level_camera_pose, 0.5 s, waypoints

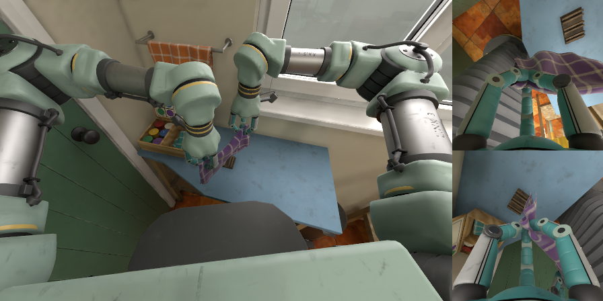R 55 377 388, -4 100 4, -18 4 -98, 1, tips 0 -8 146, 9 6 146, -7 2 144. L -65 378 250, -4 100 5, 18 -4 98, 0, tips 0 7 145, 6 -1 144, -9 -6 147. Base. Head -6 52. Camera 623, 0 79 62, 100 0 0
R514594347496600504482504402001t500500500i500500500m500500500 L484595312496600505518496598000t500500500i500500500m500500500 B500500500 E500500

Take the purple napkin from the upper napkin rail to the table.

R522623349499600500524500403000t500505498i492495496m505499498 L509623304500600500476500597003t500488493i484506490m519513486
